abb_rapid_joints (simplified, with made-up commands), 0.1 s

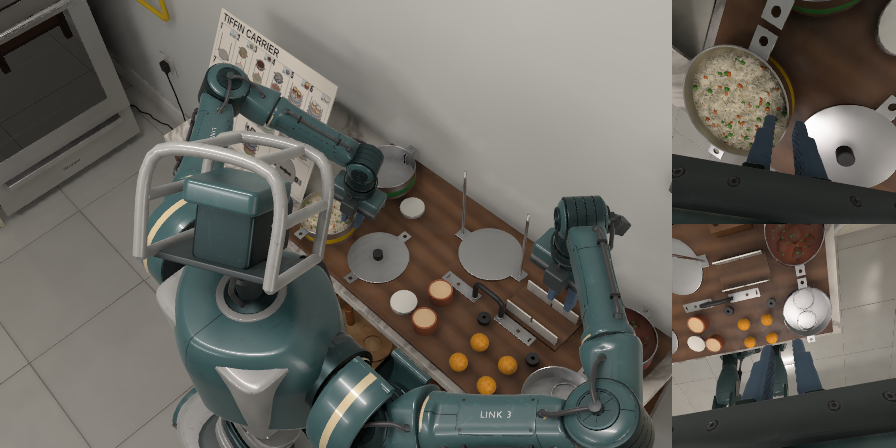R joints 135 54 -123 107 116 -88 45, 420 -263 302, 1 1 -100, 1 -100 -1, 20. L joints 102 43 -126 108 87 -75 80, 410 250 67, -7 23 -97, 27 -93 -24, 20. Torso joints 382. Base. Camera -217 -587 1378, 36 51 -78, 74 -67 -10
T_ROB_R: MoveAbsJ [135.2,53.5,-122.6,107.5,115.7,-87.5,45.5], v10, fine, tool0;
T_ROB_R: g_MoveTo 20.3;
T_ROB_L: MoveAbsJ [101.8,42.6,-125.8,108.1,87.5,-74.7,79.7], v10, fine, tool0;
T_ROB_L: g_MoveTo 20.4;
Set_torso [381.9];
Set_base [0.0,0.0,0.0];

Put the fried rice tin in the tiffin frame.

T_ROB_R: MoveAbsJ [135.2,53.5,-122.6,107.5,115.6,-87.5,45.5], v10, fine, tool0;
T_ROB_L: MoveAbsJ [99.2,42.7,-124.6,107.3,85.5,-74.5,79.8], v150, fine, tool0;
T_ROB_L: g_MoveTo 0.4;
Set_base [-0.1,0.0,0.0];
